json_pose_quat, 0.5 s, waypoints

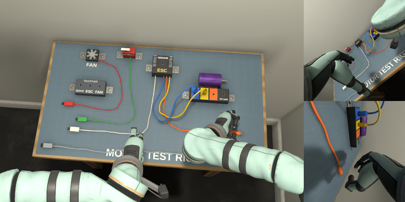R 570 -226 43, -11 -70 -70, 99 -16 -1, 14, tips 14 21 91, 14 58 92, 6 37 62. L 472 54 158, 0 0 -100, -100 0 0, 81, tips 13 10 103, 18 -89 104, 3 -90 105. Base. Camera 343 9 979, 31 1 -95, 3 -100 -1
{"right": {"position": [0.570, -0.226, 0.043], "rotation": [0.248, 0.701, 0.600, -0.294], "gripper": 0.014, "thumb": [0.014, 0.021, 0.091], "index": [0.014, 0.058, 0.092], "middle": [0.006, 0.037, 0.062]}, "left": {"position": [0.472, 0.054, 0.158], "rotation": [0.000, 0.707, -0.707, -0.001], "gripper": 0.081, "thumb": [0.013, 0.010, 0.103], "index": [0.018, -0.089, 0.104], "middle": [0.003, -0.090, 0.105]}, "base": [0.000, 0.000, 0.000]}

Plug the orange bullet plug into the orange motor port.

{"right": {"position": [0.569, -0.236, 0.003], "rotation": [0.251, 0.700, 0.603, -0.290], "thumb": [0.013, 0.021, 0.091]}, "left": {"position": [0.472, 0.054, 0.157]}}
